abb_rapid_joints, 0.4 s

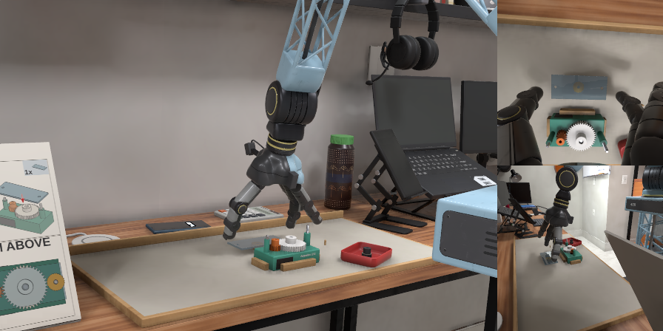R joints -11 38 -15 119 29 9 73, 702 -33 74, 28 -8 -96, -18 -98 3, 136, tips 0 -81 176, 30 125 157, 0 78 178, -30 125 157. Torso joints 477. Base. Camera -203 962 422, 68 -71 -16, -72 -70 5
MoveAbsJ [-11.2,37.8,-14.9,118.7,28.5,9.0,73.4], vmax, fine, tool0;
g_MoveTo 136.1;
Set_thumb [0.0,-81.1,176.0];
Set_index [30.3,124.5,157.2];
Set_middle [0.0,78.4,178.2];
Set_ring [-30.3,124.7,157.0];
Set_torso [477.1];
Set_base [0.0,0.0,0.0];

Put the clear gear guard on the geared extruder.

MoveAbsJ [-10.5,38.0,-14.2,118.7,28.5,8.6,73.0], vmax, fine, tool0;
g_MoveTo 136.5;
Set_thumb [0.0,-81.6,176.0];
Set_index [30.3,124.5,157.3];
Set_middle [0.0,78.8,178.1];
Set_ring [-30.3,123.9,157.2];
Set_base [0.1,0.0,0.0];
